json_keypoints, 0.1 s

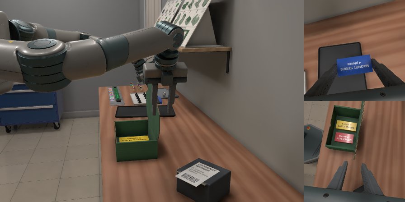R 713 27 1017, -11 31 -94, 95 32 -1, 40. L 603 607 896, 40 10 -91, 23 -97 0, 99. Base. Camera 832 -852 1298, -16 95 -27, 99 17 -1
{"right": {"points": [725.7, -10.4, 1129.9, 684.1, 17.3, 1016.7, 741.0, 36.4, 1016.4]}, "left": {"points": [554.8, 595.1, 1005.6, 616.8, 549.0, 896.0, 588.9, 665.1, 896.5]}, "base": [0.0, 0.0, 0.000]}

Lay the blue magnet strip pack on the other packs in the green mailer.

{"right": {"points": [726.0, -10.1, 1129.6, 684.5, 17.6, 1016.4, 741.3, 36.7, 1016.1]}, "left": {"points": [502.4, 515.5, 1019.0, 564.5, 471.0, 909.5, 534.6, 584.0, 909.0]}}
